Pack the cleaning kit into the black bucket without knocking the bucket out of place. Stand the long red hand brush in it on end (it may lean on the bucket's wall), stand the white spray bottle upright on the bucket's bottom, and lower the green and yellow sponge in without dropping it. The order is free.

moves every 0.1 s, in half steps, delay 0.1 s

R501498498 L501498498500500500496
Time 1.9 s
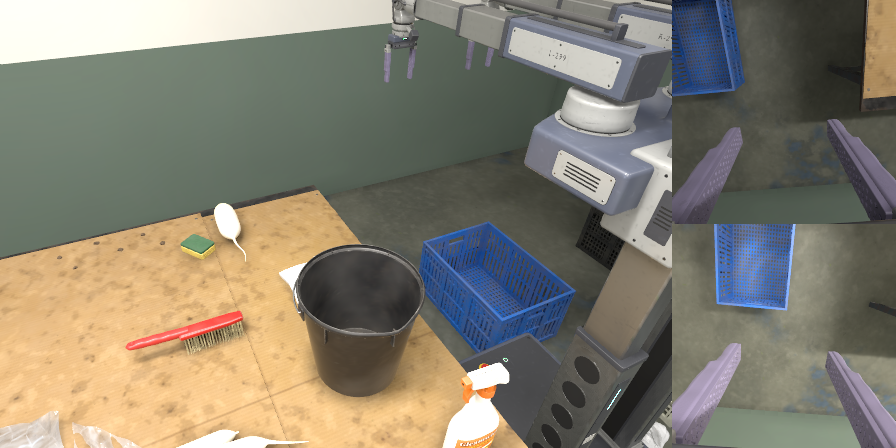C536 R629625673500600500410500457080e640562650 L552625637500600500410500457080e563562614

L486498498502498501500
L462498494504496501500
L430496490508494501500
L404496486510490501500
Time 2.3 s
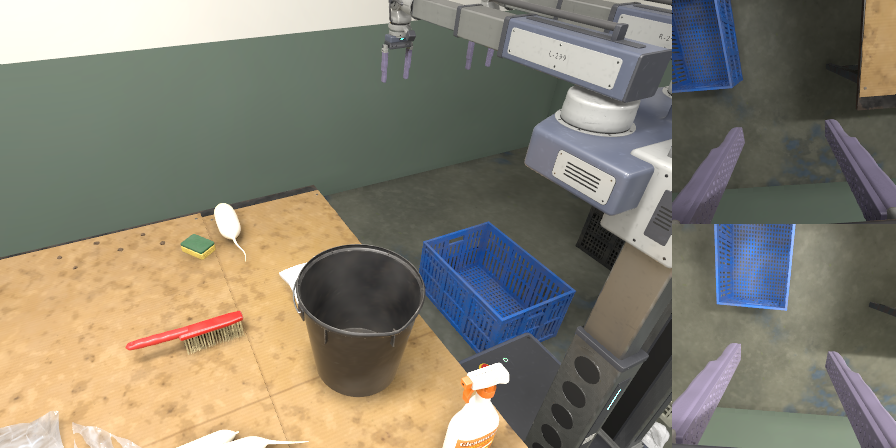C536 R629625673500600500410500457080e640562650 L546625636499600502410500455076e558562612

L389496481512488502500
L385496478511488504500
L383494472511488504500
L385494471511488506500
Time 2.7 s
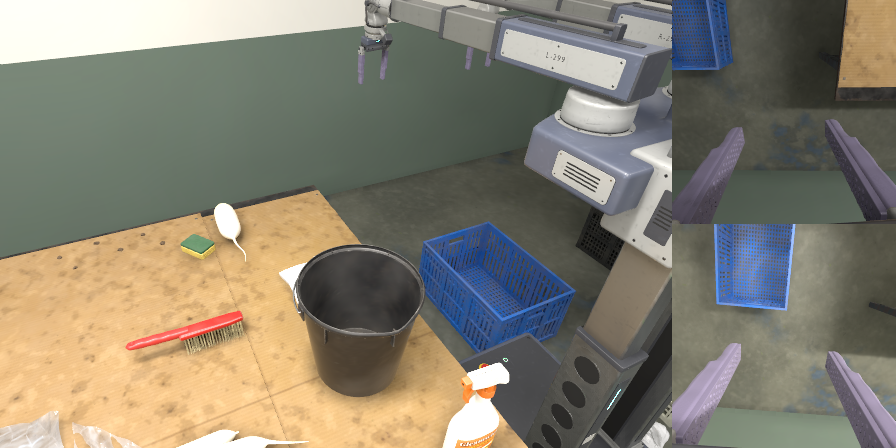C536 R629625673500600500410500457080e640562650 L527625632498600509414503449076e544562606

L387494467511488506500
L388494464511488506500
L390492458511490506500
L392492457511490506500
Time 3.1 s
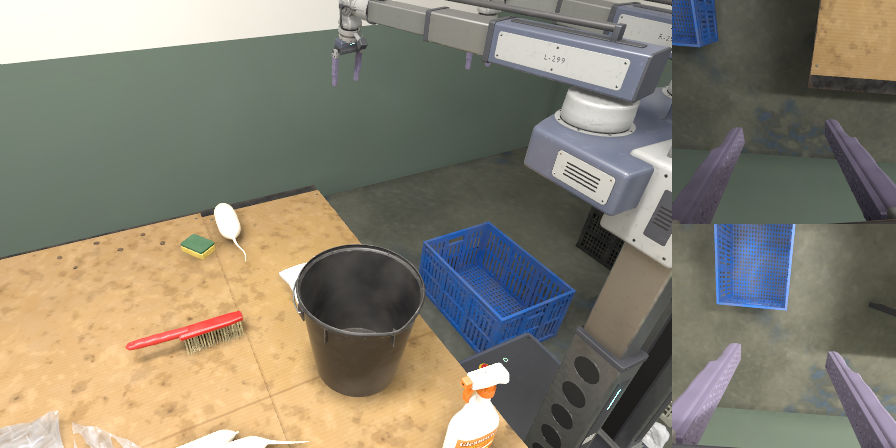C536 R629625673500600500410500457080e640562650 L504624626494599515418504443076e526562598

L393492453510488508500
L394492451510488508500
L394492445508488507500
L395490443508488507500
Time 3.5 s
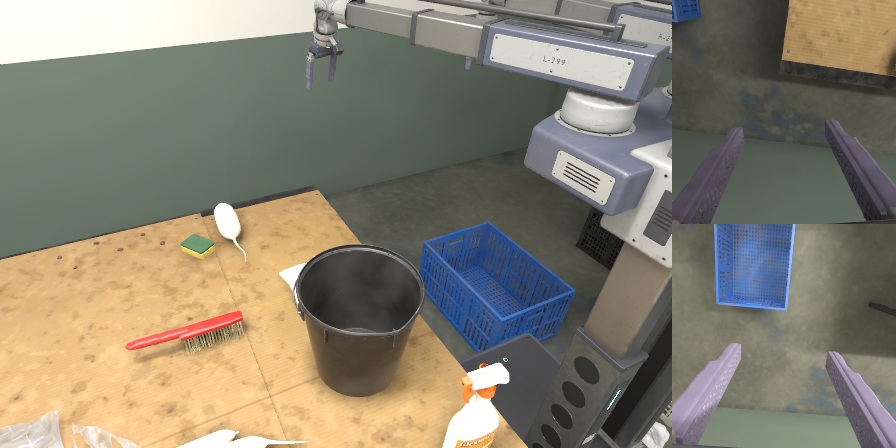C536 R629625673500600500410500457080e640562650 L483623616488597521422504437076e511562587

L398490439508488507500
L401488436508488509500
L404488433508488509500
R503496499 L405488431508488509500
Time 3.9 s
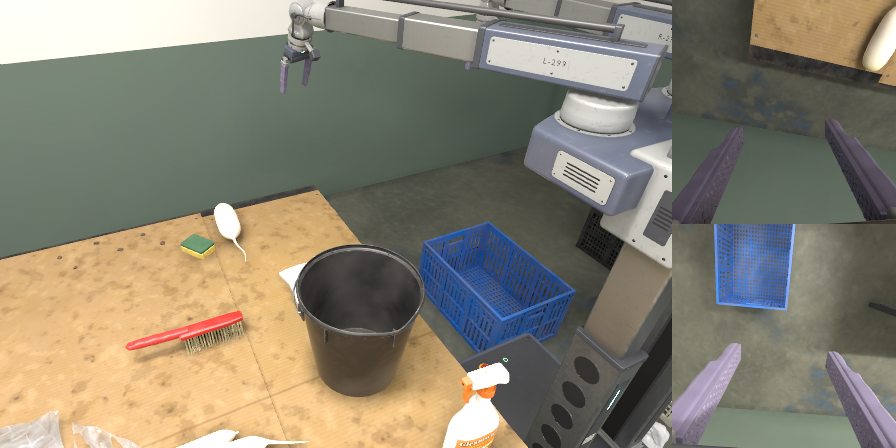C536 R629625673500600500410500457080e640562650 L463622604482595525427504431076e496562574

L405488429508490509500
L406488425508490509500
L410488422508488509500
L415488420506488508500
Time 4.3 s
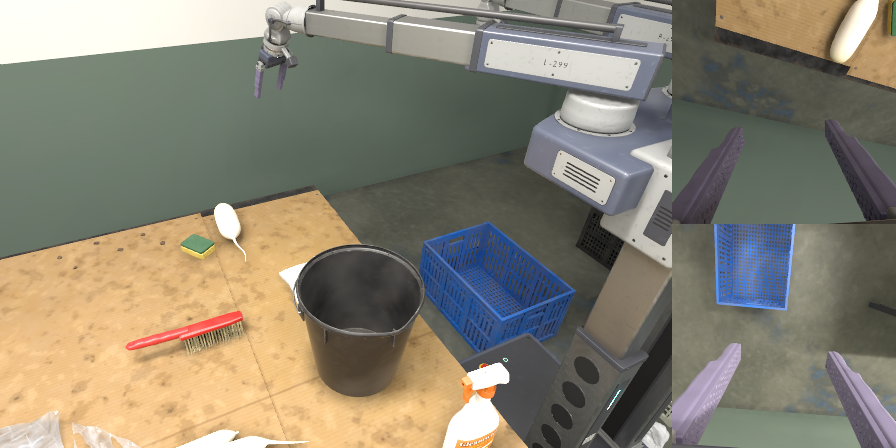C536 R629625673500600500410500457080e640562650 L445620590475592529432504427076e484562561

L415488418505488510500
L416488416505488510500
L418486415505488510500
L423486412505488510500
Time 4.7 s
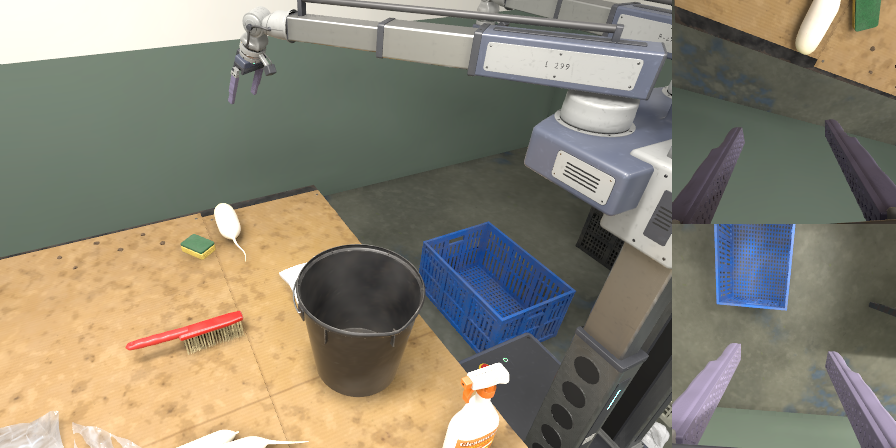C536 R629625673500600500410500457080e640562650 L428619574467590530438503421076e473562546

L425486408505488510500
L427486407503488509500
L430486406503488509500
L432486404503488509500
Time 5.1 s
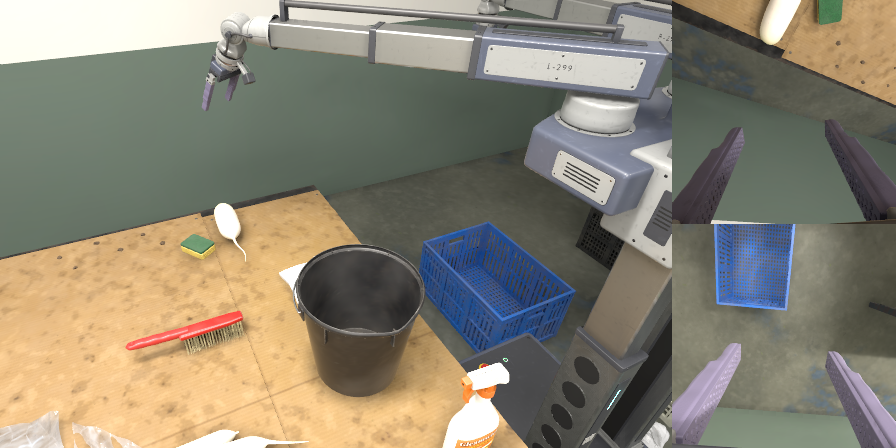C536 R629625673500600500410500457080e640562650 L414617556460587529444502417076e464562531

L433484401503488509500
L437484397503488509500
L447486409503490509500
L461488431502492507500
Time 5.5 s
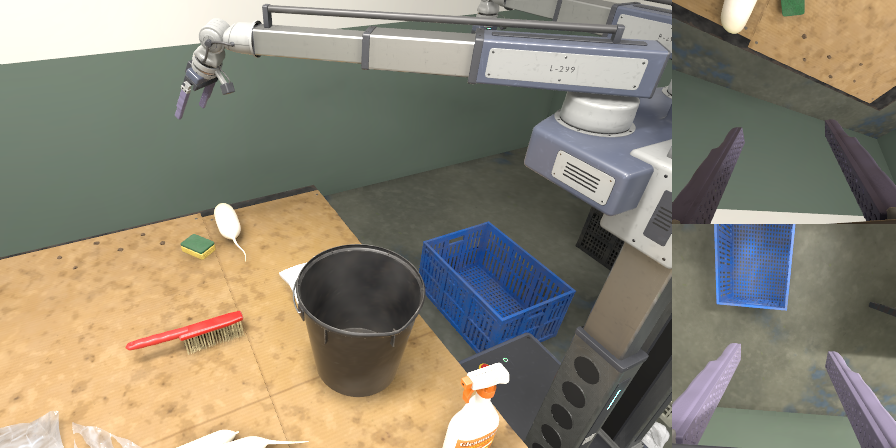C536 R629625673500600500410500457080e640562650 L401615537452583528451501413076e456562515

L479492460
L493494483
hold
hold
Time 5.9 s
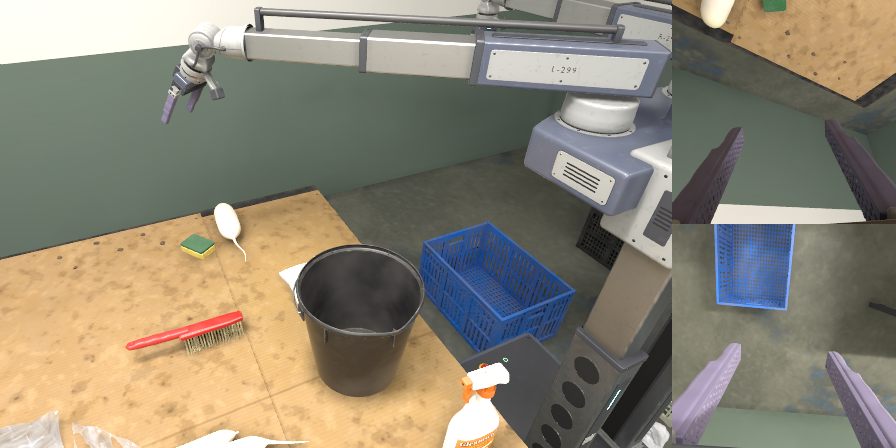C536 R629625673500600500410500457080e640562650 L397614529450582527453500412076e453562507

hold
L503496499
hold
hold
L504494499
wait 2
L504496499
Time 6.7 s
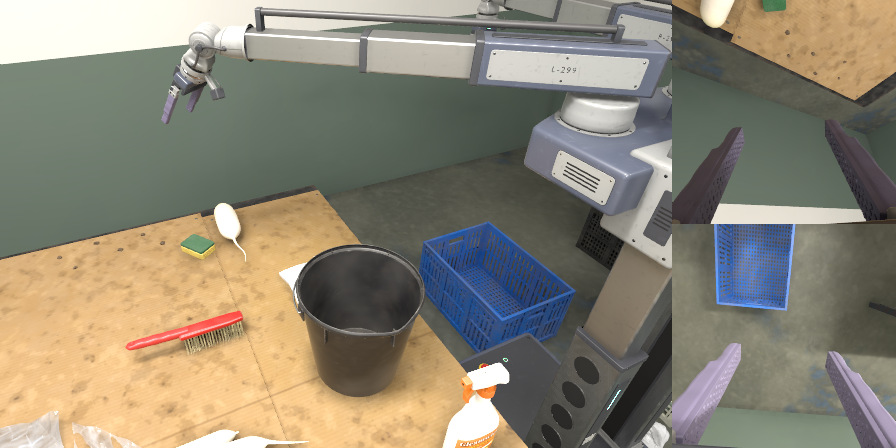C536 R629625673500600500410500457080e640562650 L397614529449582527453500412076e453562507

L504496499500500500500
hold
R503502499 L502498501
R503508499e500510500 L502506501e500510500
R503516499e500518500 L503514499e500518500
R502524501e500526500 L503522499e500526500
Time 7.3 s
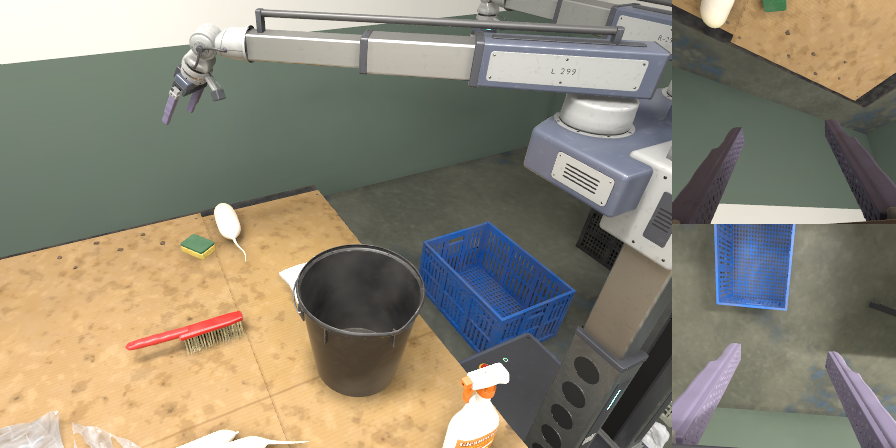C536 R629626673500600500410500457080e640563650 L397615529449582527453500412076e453563507

R502532501e500534500 L503530499e500534500
R502542501e500542500 L502538501e499542502
R503550499e501548498 L502546501e499548502
R503556499e501550498 L502554501e497550503
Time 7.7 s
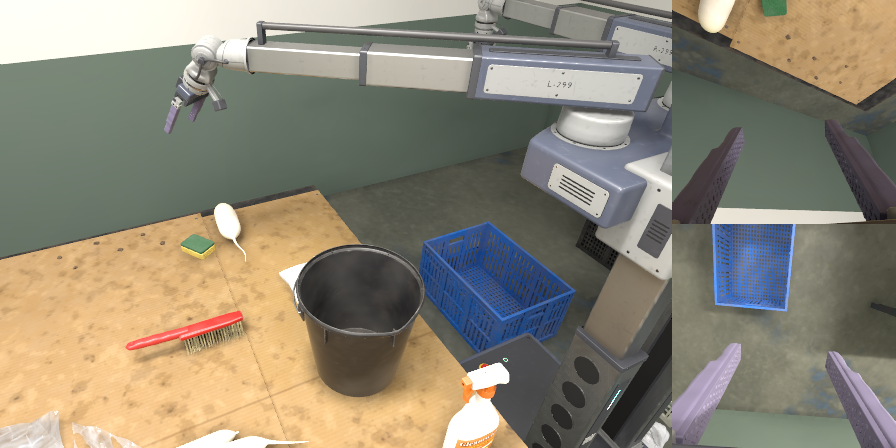C536 R629633673500600500410500457080e640569650 L397622529449582527453500412076e453569507

R503562499e501550498 L503560499e492550504
R502560501e500550500 L504558499e495550503
R502562501e500550500 L504556499e497550501
R503560499e500550500 L503552499e500550500
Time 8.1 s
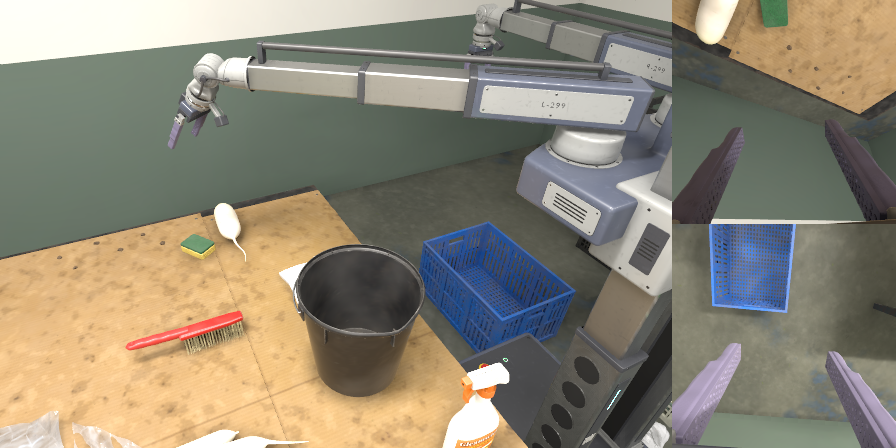C536 R629643673500600500410500457080e640579650 L397633529451583526453500412076e452579507

R504562499e501550498 L503554499e497550501
R503560499e500550500 L503554499e499550502
R502560501e500550500 L502554501e499550502
R502560501e500550500 L502552501e499550502
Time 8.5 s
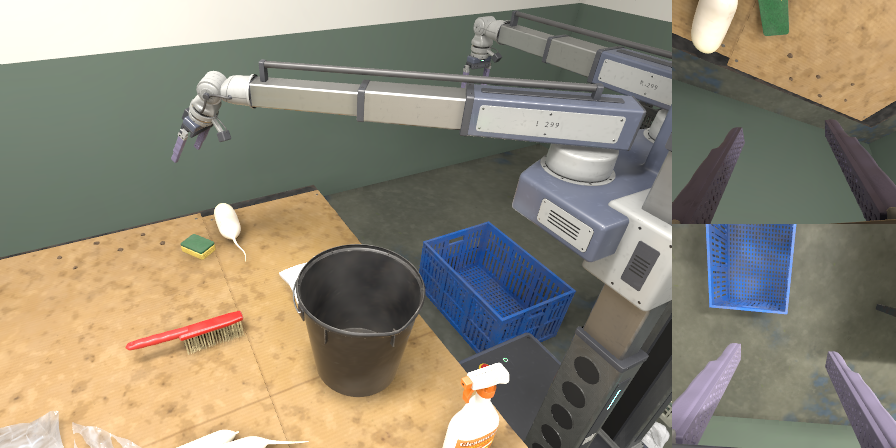C536 R629654673500600500410500457080e640592650 L397644529451583526453500412076e453592507

R503560499e500550500 L503552499e500550500
R503562499e501550498 L503554499e500550500
R503562499e500550500 L503554499e497550501
R502562501e500550500 L502556501e497550501
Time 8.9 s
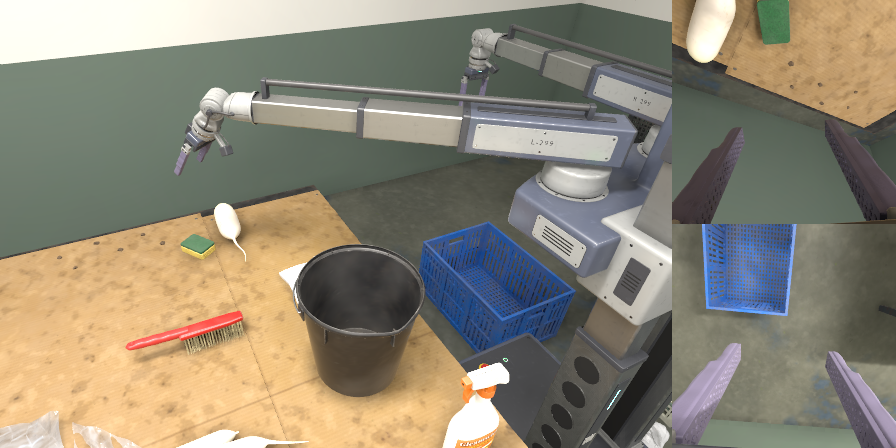C536 R629663673500600500410500457080e640599650 L397653529451583526453500412076e453599507

R502562501e500550500 L502554501e499550502
R503560499e500550500 L503552499e502550501
R503560499e500550500 L503550499e503550499
R503562499e500550500 L503554499e500550500
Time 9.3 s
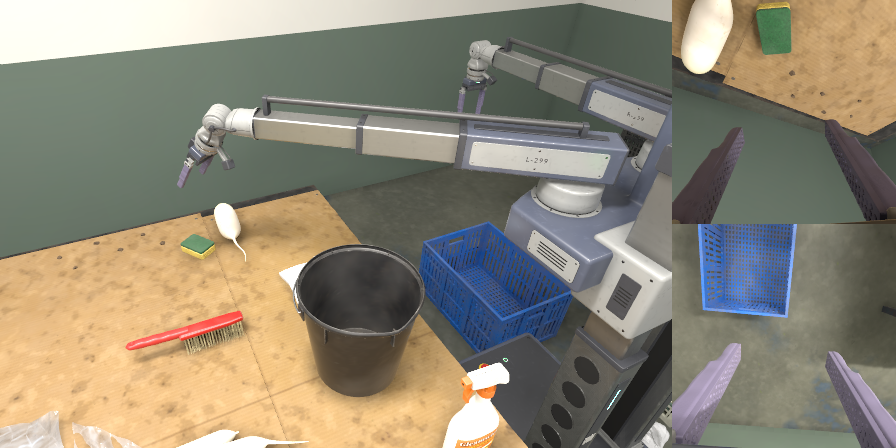C536 R629673673500600500410500457080e640609650 L397663529451583526453500412076e452609507

R502562501e500550500 L502554501e497550501
R502562501e500550500 L502554501e499550502
R502560501e500550500 L503552499e502550501
R503560499e500550500 L503554499e500550500
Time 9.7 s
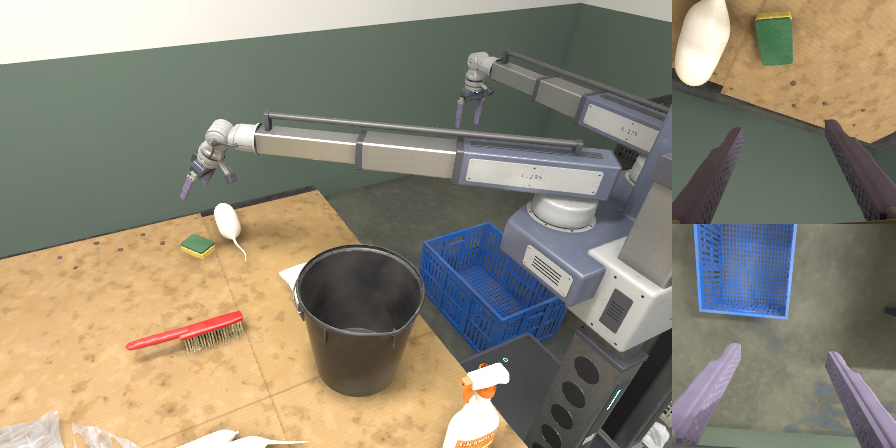C536 R629683673500600500410500457080e640619650 L397673529451583526453500412076e452619507

R503560499e500550500 L503554499e500550500
R503560499e500550500 L502554501e499550502
R502562501e500550500 L502554501e499550502
R502560501e500550500 L502552501e502550501
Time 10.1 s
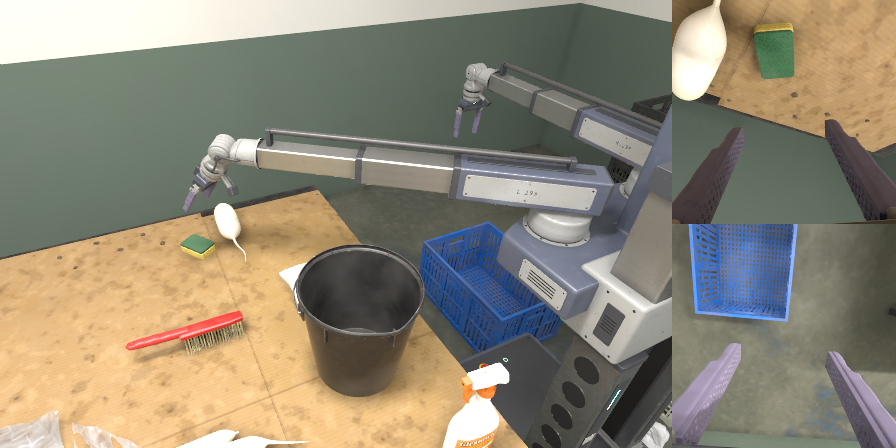C536 R629693673500600500410500457080e640629650 L397683529451583526453500412076e452629507

R502560501e500550500 L503552499e502550501
R503558499e500548500 L503552499e502548501
R503556499e501550498 L503548499e503550499
R503550499e500550500 L503542499e507550498
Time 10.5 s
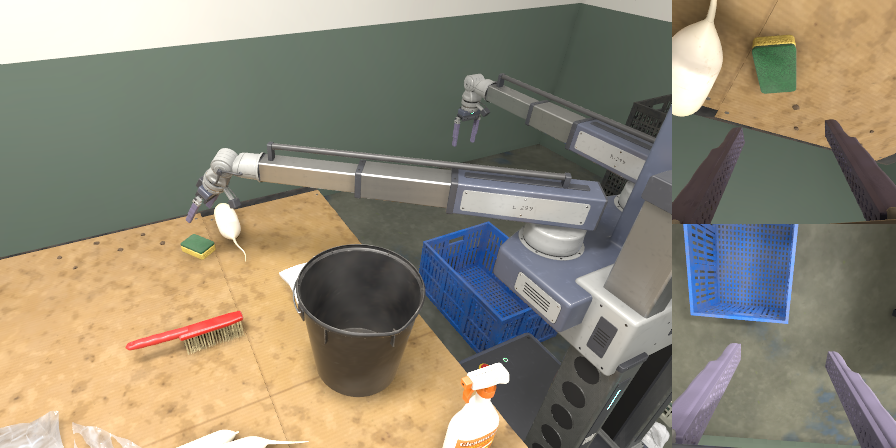C536 R629703673500600500410500457080e640639650 L397693529451583526453500412076e453639507

R502540501e500542500 L503534499e507542498
R502526501e500528500 L502522501e503528499
R502514501e500516500 L502510501e500516500
L502502501
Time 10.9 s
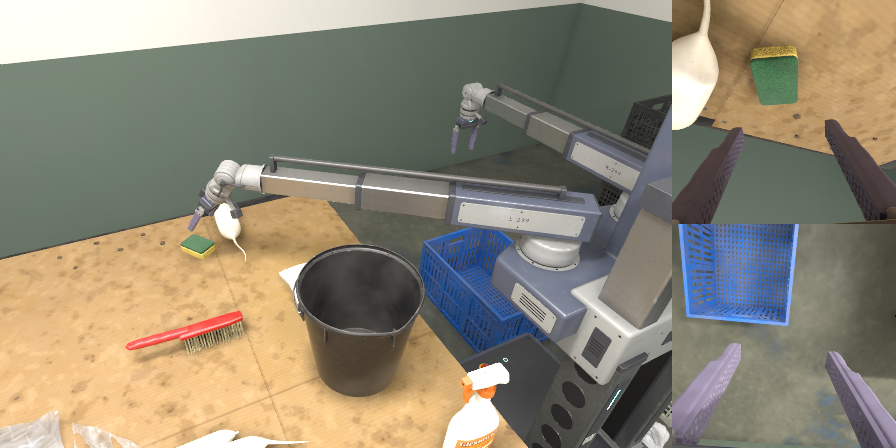C536 R629710673500600500410500457080e640647650 L397699529449582527453500412076e453647507

hold
hold
L491496516
L479496531
L480498529
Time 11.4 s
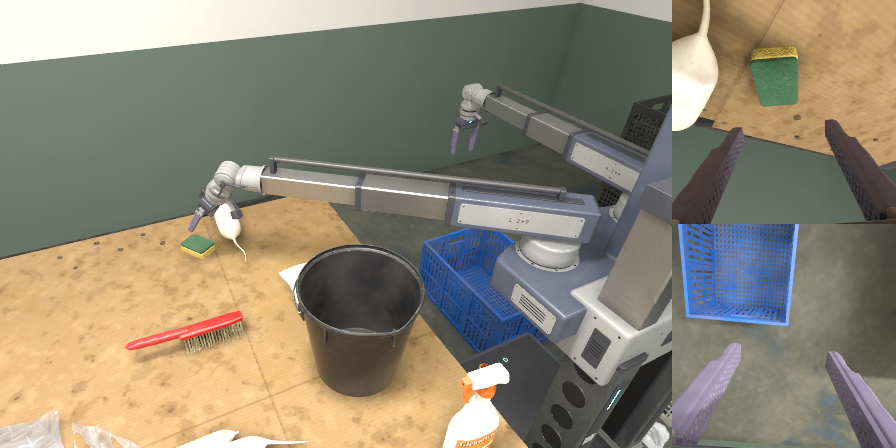C536 R629711673500600500410500457080e640648650 L396700530449582527453500412076e453648508

hold
R503498499
hold
L503496499
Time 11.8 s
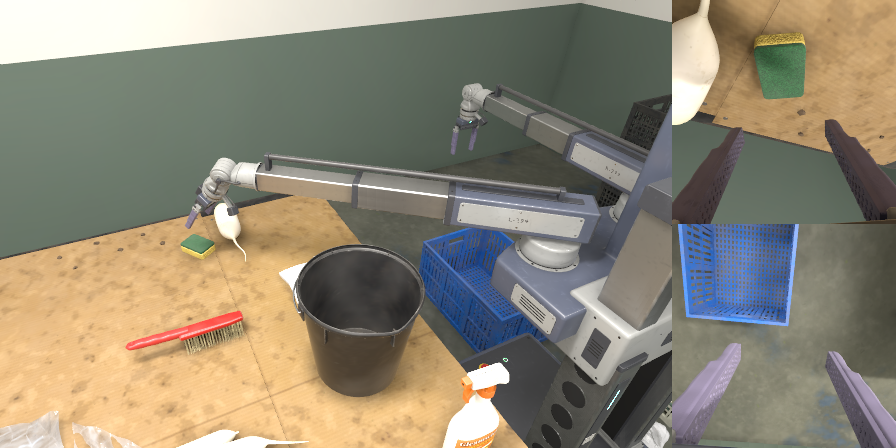C536 R629711673500600500410500457080e640648650 L393700534450582527453500412076e450648511

R502502501 L503500499
R502512501e500514500 L503510499e502514501
R502528501e500530500 L503524499e500530500
R503542499e501542498 L502540501e497542501
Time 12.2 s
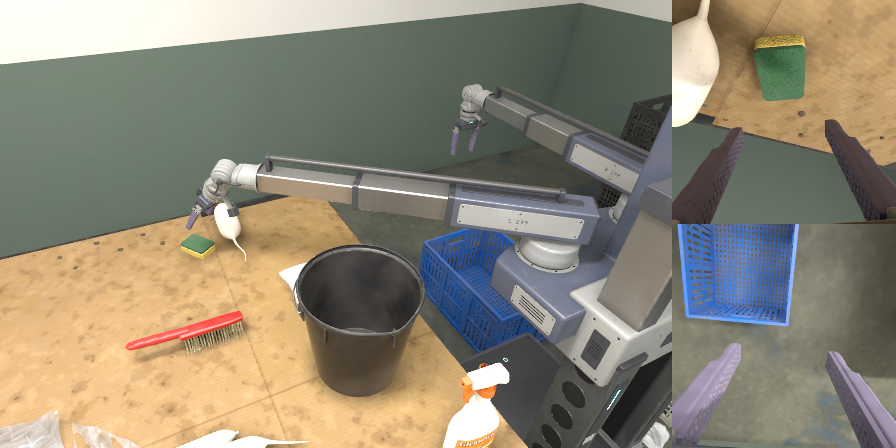C536 R629713673500600500410500457080e640651650 L394702534449582527453500412076e450651511

R501556498e501548498 L500554500e494548504
R501562498e500550500 L500560500e492550506
R500562500e500550500 L502560501e492550504
R502562501e500550500 L504556499e497550503
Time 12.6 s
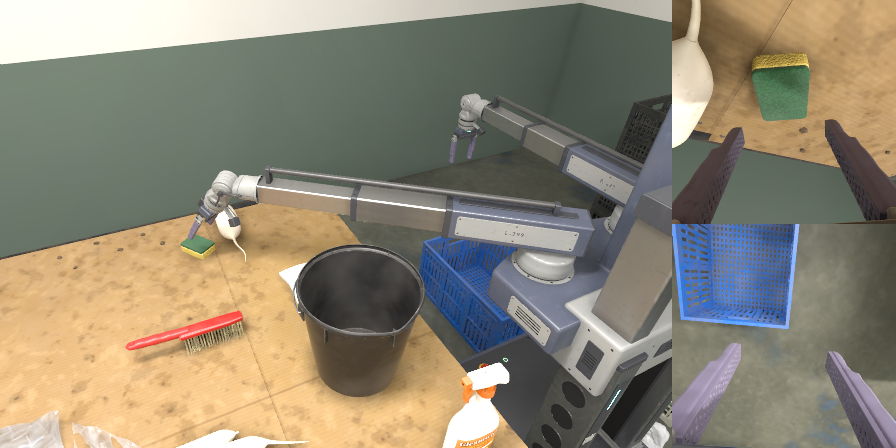C536 R629722673500600500410500457080e640658650 L393712534451583526453500412076e449658511

R502562501e500550500 L503554499e499550502
R503560499e500550500 L503552499e500550500
R503560499e500550500 L500552500e500550500
R503560499e500550500 L502554501e499550502
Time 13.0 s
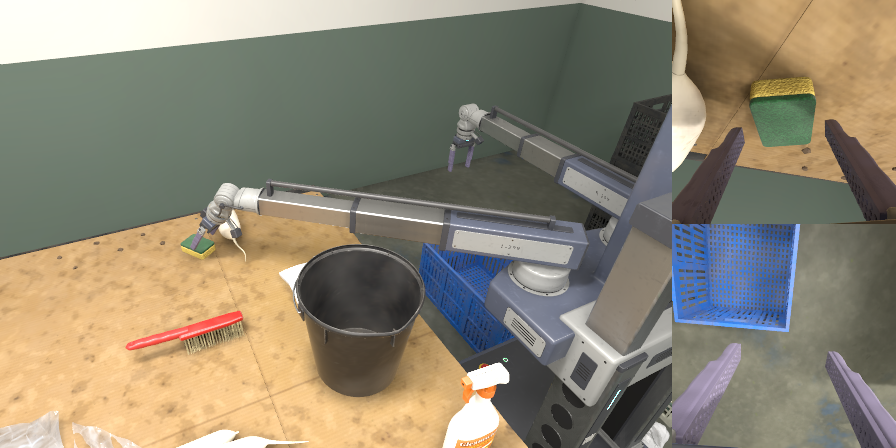C536 R629732673500600500410500457080e640668650 L394722534451583526453500412076e449668511

R502556501e500550500 L502548501e502550501
R502544501e500546500 L503538499e508546496
R502526501e500528500 L503520499e507528498
hold
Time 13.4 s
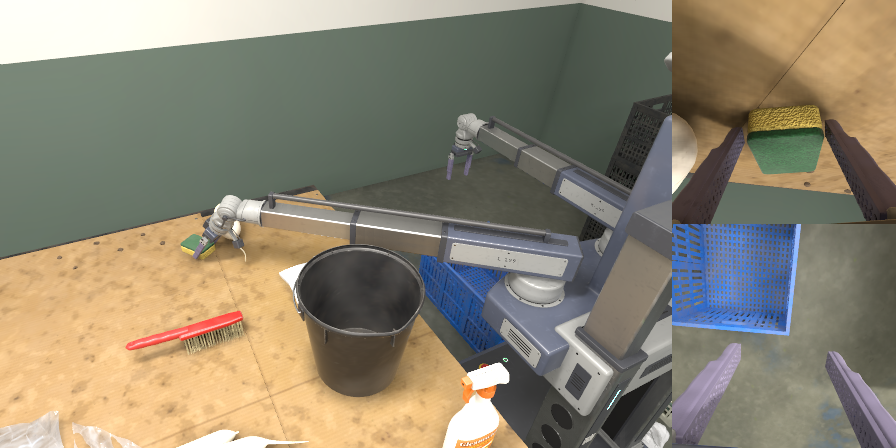C536 R629742673500600500410500457080e640678650 L394731534450582527453500412076e450678511

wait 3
L500496500500500500460
L502496501500500500460
L503496499499500502460
L503496499
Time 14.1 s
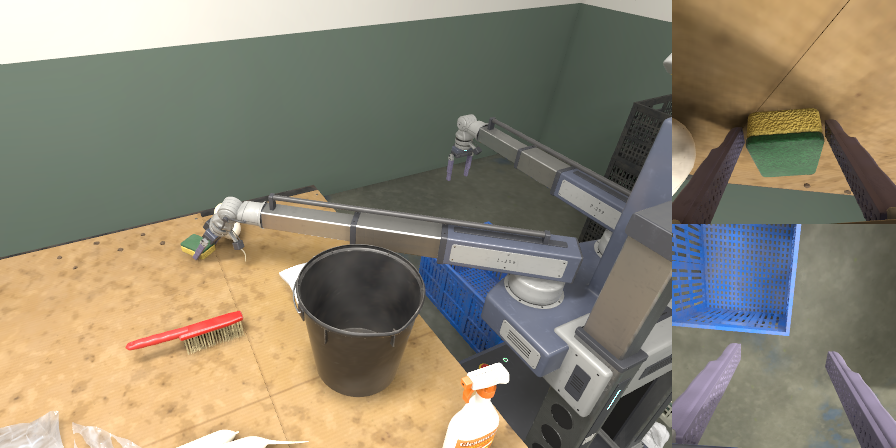C536 R629742673500600500410500457080e640679650 L393731534449582527453500412076e450679511

L503496499500500500460
hold
hold
L500496500
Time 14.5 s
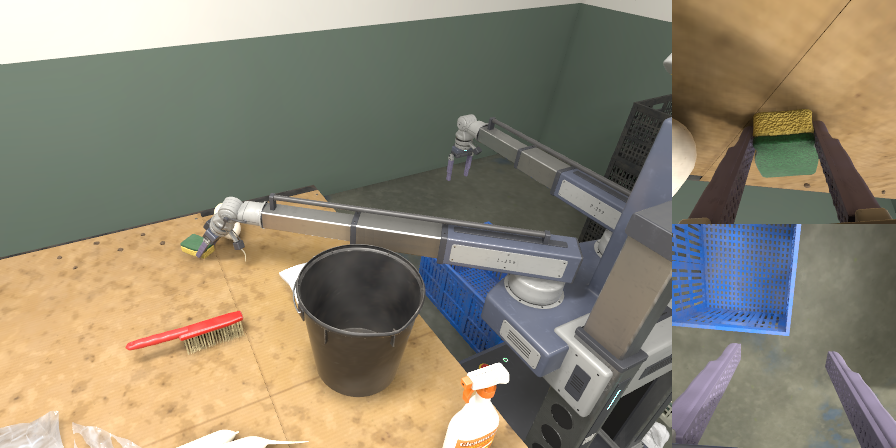C536 R629742673500600500410500457080e640679650 L394731534449582527453500412047e450679511

hold
L500498500500500500495
hold
hold
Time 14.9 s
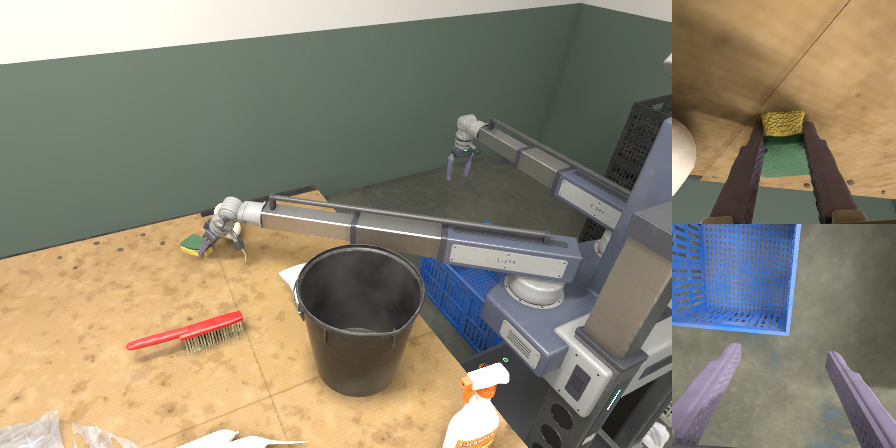C536 R629742673500600500410500457080e640679650 L394731534449582527453500412033e450679511

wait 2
L502496501499500502496
R500494500 L500492500499500502509
R500488500e500490500 L500486500e500490500
R502500501e500502500 L500498500e498502499
L503502499
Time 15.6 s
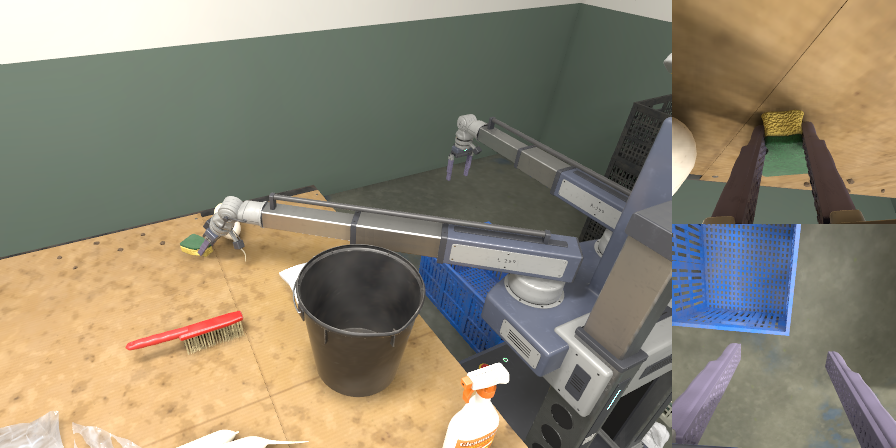C536 R629741673500600500410500457080e640678650 L393730534449582526453499412031e450678511

R503506499
hold
hold
R502496501 L502496501
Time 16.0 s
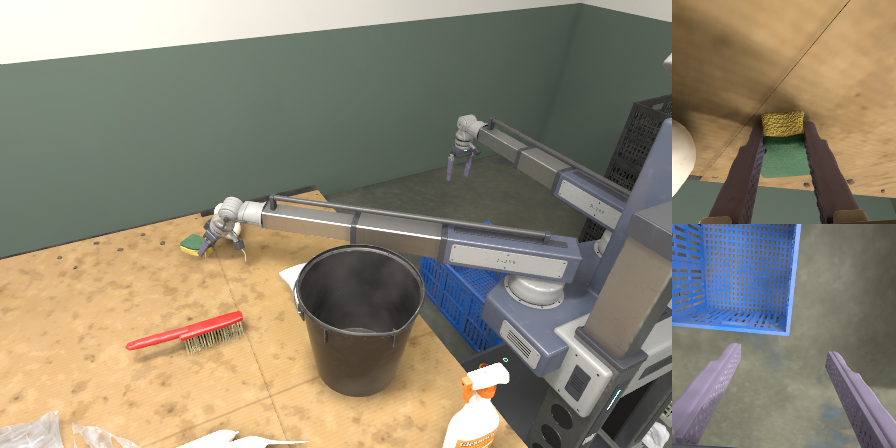C536 R629742673500600500410500457080e640679650 L394731533449582527453499412034e450679511

R502490501 L502490501
R502484501e500486500 L502482501e498486499
R502474501e500478500 L502474501e498478499
R502468501e500470500 L503466499e498470499
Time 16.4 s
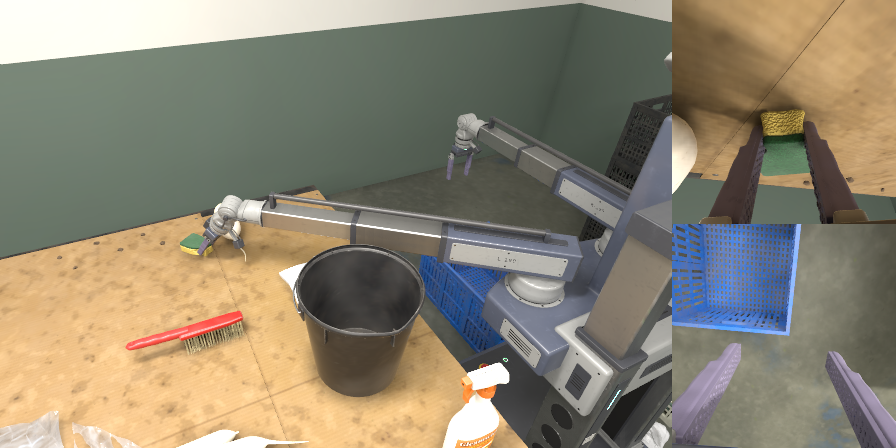C536 R629740673500600500410500457080e640678650 L394729534449582527453499412034e450678511

R503460499e500462500 L503458499e498462499
R501454498e500458500 L503452499e501458498
R501446498e500454500 L500446500e501454498
R500440500e500450500 L500438500e503450497
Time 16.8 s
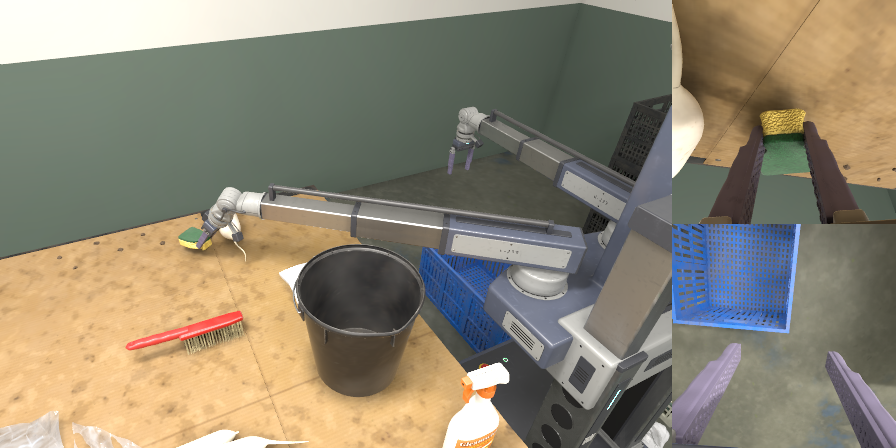C536 R629733673500600500410500457080e640671650 L394722533449582527453499412034e450671511

R502436501e500450500 L502434501e506450496
R502436501e500450500 L503436499e505450497
R503436499e500450500 L503438499e503450499
R503436499e500450500 L503438499e501450498
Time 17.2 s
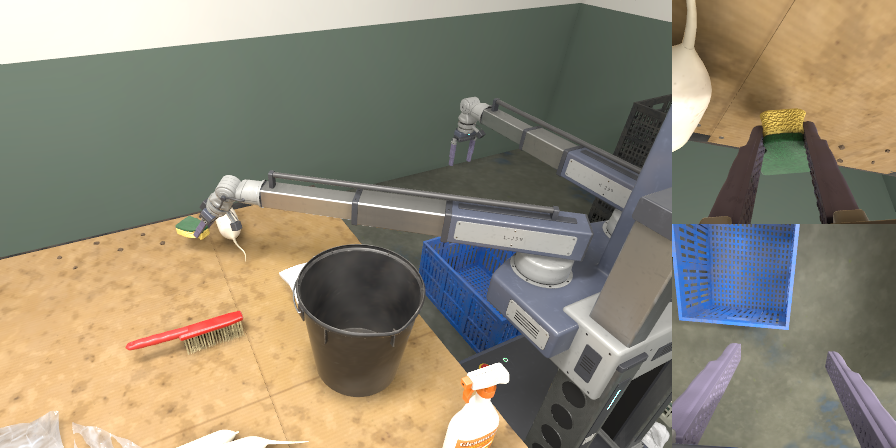C536 R629722673500600500410500457080e640659650 L394710533448581527453499412034e451659511

R503436499e500450500 L502440501e501450498
R502434501e500450500 L502438501e501450498
R502434501e500450500 L502438501e500450500
R502434501e500450500 L503438499e501450498
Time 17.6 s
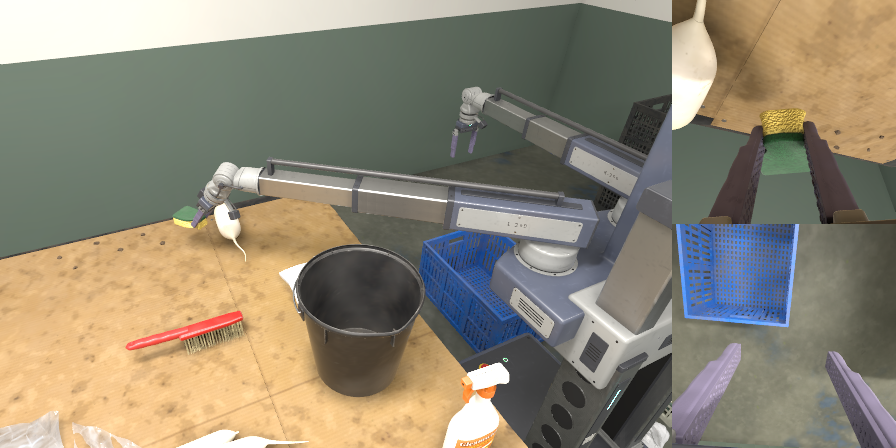C536 R629713673500600500410500457080e640651650 L394701534448581527453499412034e451651511

R503434499e500450500 L503438499e501450498
R503434499e500450500 L503438499e501450498
R502436501e500452500 L502442501e498452499
R502436501e500450500 L502440501e498450499
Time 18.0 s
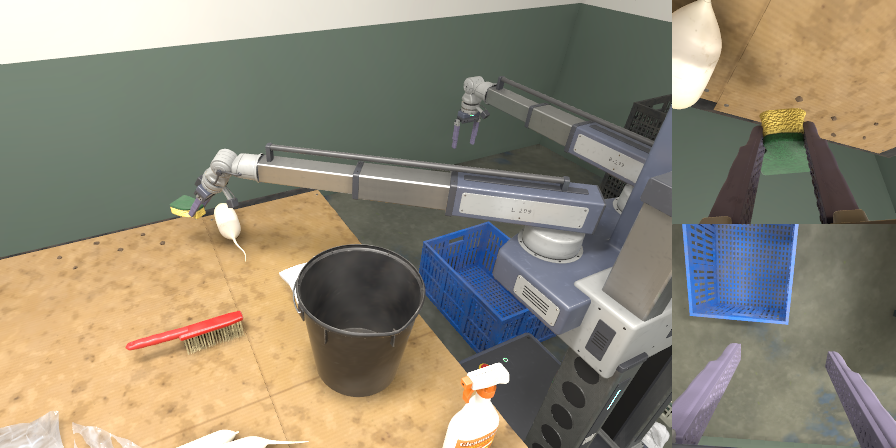C536 R629703673500600500410500457080e640641650 L394691533448581527453499412034e451641511

R502436501e500450500 L502440501e500450500
R503434499e500450500 L503438499e501450498
R503434499e500450500 L503438499e501450498
R503434499e500450500 L503438499e501450498
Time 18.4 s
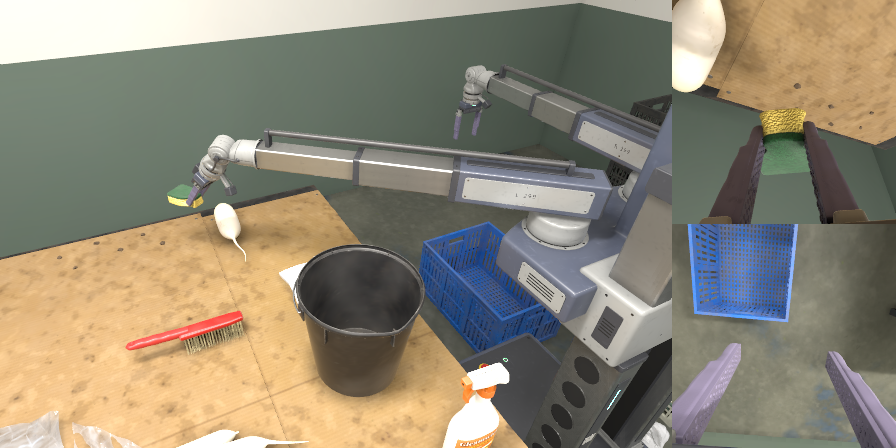C536 R629693673500600500410500457080e640631650 L394681533448581527453499412034e451631511

R502434501e500450500 L502438501e501450498
R502434501e500450500 L502438501e501450498
R502434501e500450500 L502438501e500450500
R503434499e500450500 L503440499e500450500
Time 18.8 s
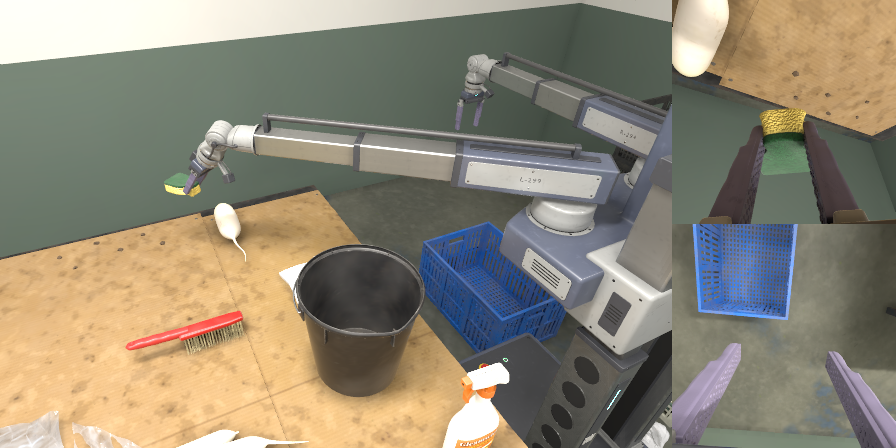C536 R629683673500600500410500457080e640621650 L394671534448581527453500412034e451621511

R503436499e500450500 L503440499e498450499
R503434499e500450500 L503440499e500450500
R502434501e500450500 L502438501e501450498
R502436501e500450500 L502438501e500450500
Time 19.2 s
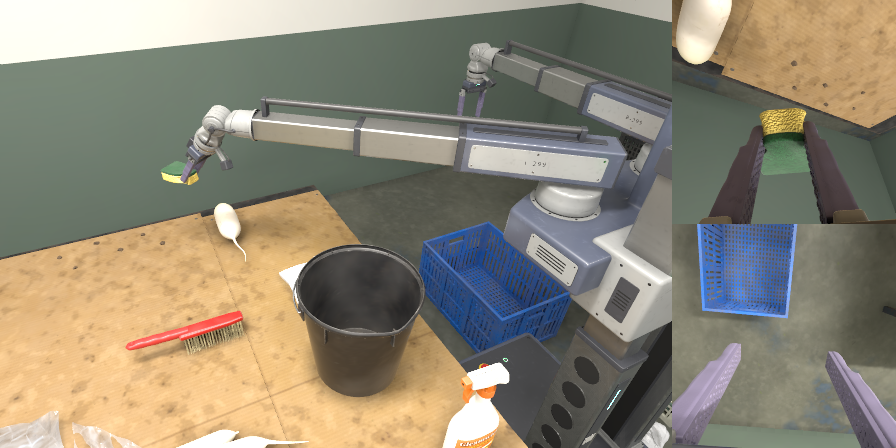C536 R629673673500600500410500457080e640611650 L394661533448581527453499412034e451611511

R502434501e500450500 L502438501e501450498
R503434499e500452500 L503438499e501452498
R503436499e500450500 L503440499e498450499
R503436499e500450500 L503440499e500450500
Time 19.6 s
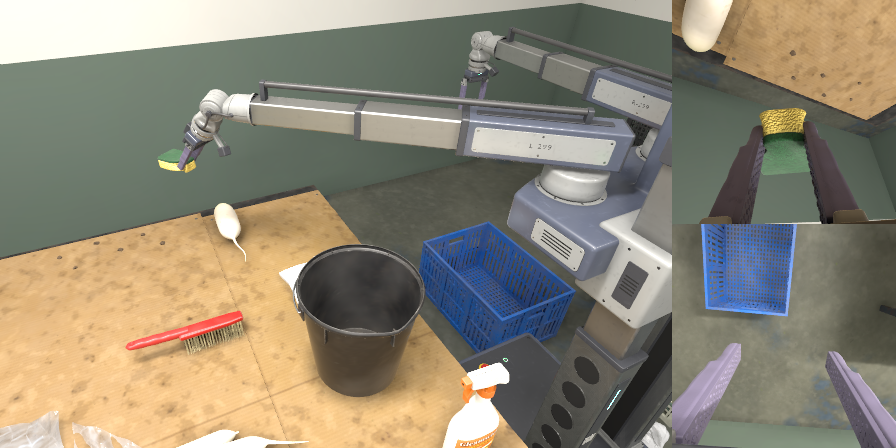C536 R629663673500600500410500457080e640601650 L394651534448581527453499412034e451601511

R503436499e500450500 L502442501e498450499
R502442501e500450500 L502446501e496450501
R502450501e500452500 L503454499e493452502
R502460501e500462500 L503462499499500497500e496462501
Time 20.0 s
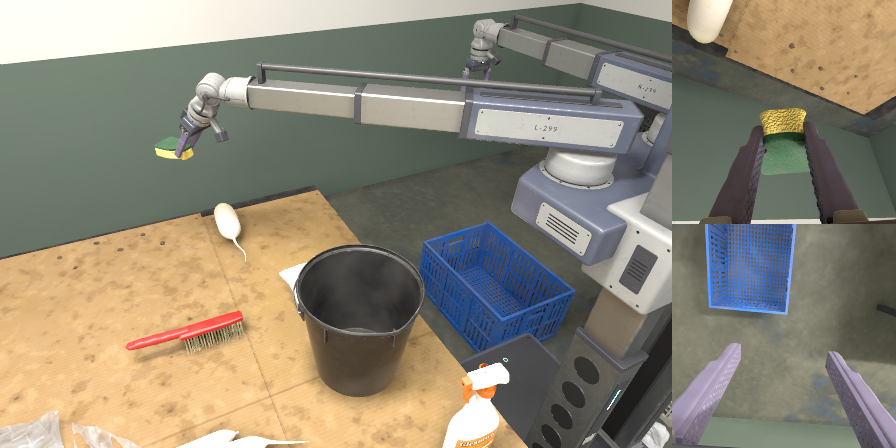C536 R629652673500600500410500457080e640589650 L393641533449582527453500412034e450589511

R503472499e500474500 L503472499e497474501
R503484499e500486500 L502482501e500486500
hold
hold
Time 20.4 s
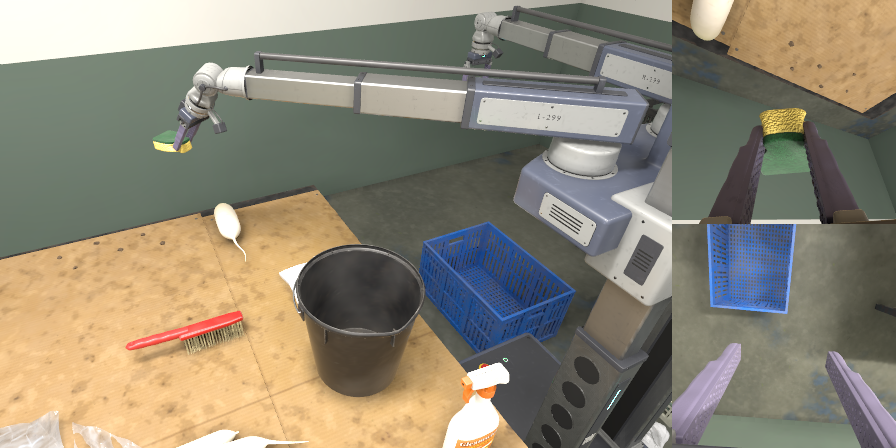C536 R629648673500600500410500457080e640586650 L393637533449582526453500412034e450586511

hold
L514498477498500499500
L526502452495498496500
L541506419491498495500
L550510403488498492500
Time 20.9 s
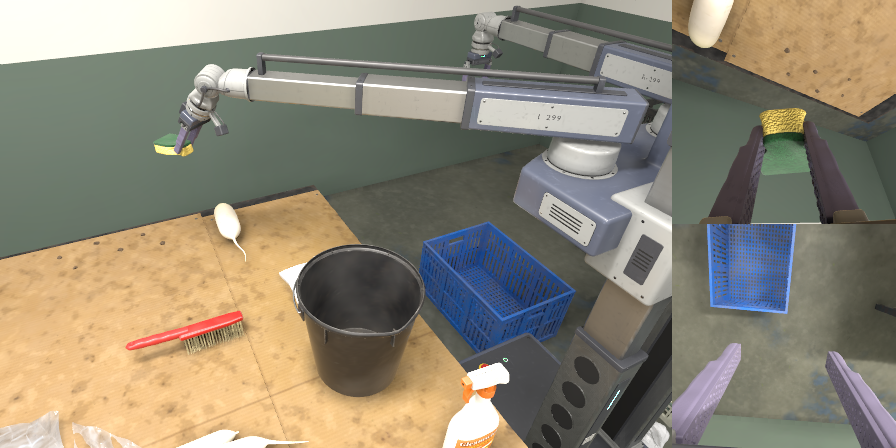C536 R629648673500600500410500457080e640586650 L396638528450583524454498411034e452586508

L557510395488498492500
L560510393486498491500
L562510398486498491500
L565510397487498489500
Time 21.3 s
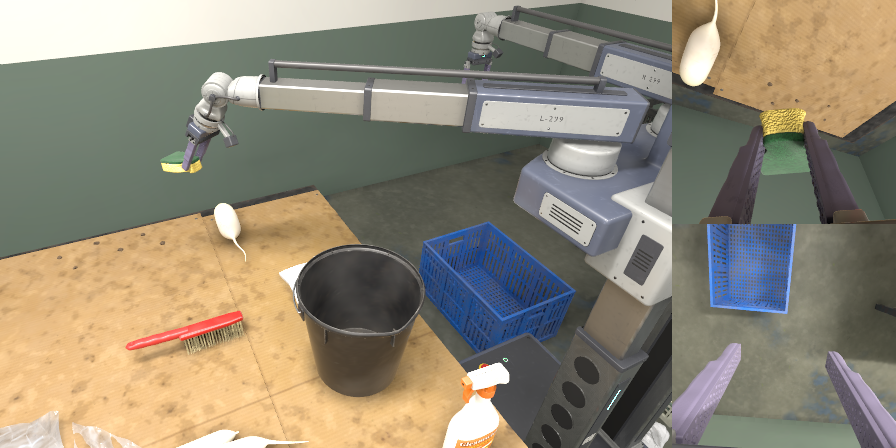C536 R629648673500600500410500457080e640585650 L407641508455587517455494411034e460585495

L568510400489498490500
L571508399489496490500
L573508404487496489500
L576508403487496489500
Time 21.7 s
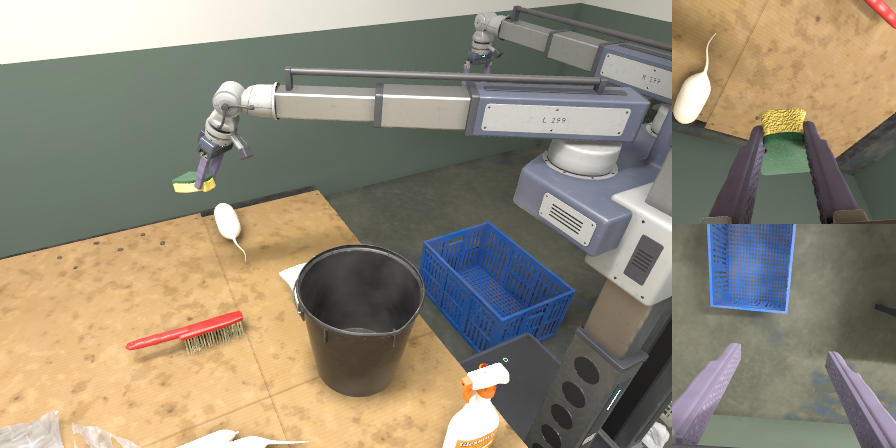C536 R629648673500600500410500457080e640585650 L420643489460591509456490411034e469585483

L578506408489498488500
L580506408489498488500
L583506411489496488500
L585506412489496488500
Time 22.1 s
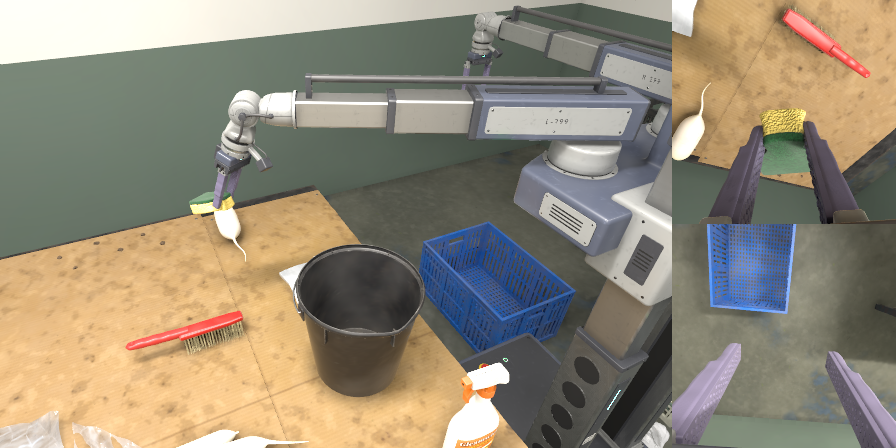C536 R629648673500600500410500457080e640585650 L437645469468595501456486411034e483585469

L589504413490496486500
L590504418490496486500
L591502420490496486500
L595502421490496486500
